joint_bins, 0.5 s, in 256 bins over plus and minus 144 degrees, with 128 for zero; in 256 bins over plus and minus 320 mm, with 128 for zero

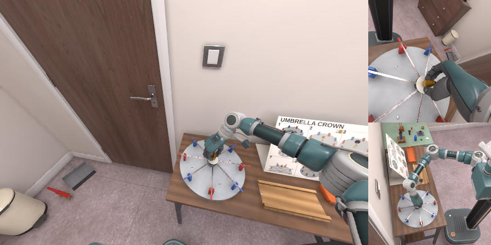R joints 83 25 -97 80 112 -72 -79, 512 6 93, 10 -13 -99, -60 78 -16, 16, tips 15 31 124, 24 61 124, 6 64 124, -10 42 57, -22 41 52. Torso joints 660. Base. Camera 133 26 638, 70 26 -67, 34 -94 0

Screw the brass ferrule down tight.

133 134 120 141 107 148 187 5 128 128 128 128 128 128 128 128 128 128 128 128 128 128 128 130 128 128 128
